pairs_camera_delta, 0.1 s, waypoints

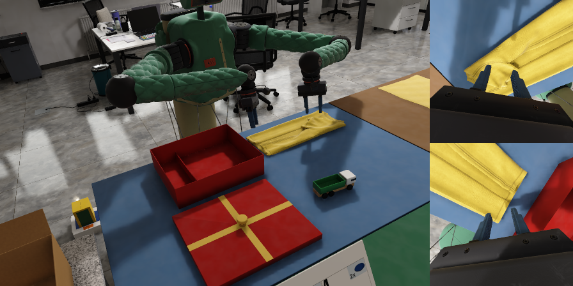R 169 -83 1367, 21 94 26, -35 32 -88, 42. L 424 -142 1366, 20 88 42, -91 1 42, 44. Camera 761, -10 -84 -53

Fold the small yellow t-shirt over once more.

R: position x=-5 y=-4 z=+5 rotation rx=+5.5 ry=+10.4 rz=+3.3 grip=+4 | L: position x=-17 y=+14 z=-22 rotation rx=+2.0 ry=-12.3 rz=-2.1
